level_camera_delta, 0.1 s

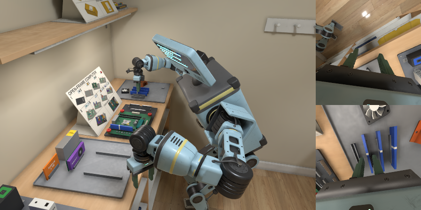R -134 727 1513, 0 100 0, 17 0 98, 24. L -44 674 590, 0 100 0, -82 -1 -57, 58. Base. Camera 786, 1 50 87, 100 -2 0

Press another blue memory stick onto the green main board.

R500512499 L500500500 B500500500
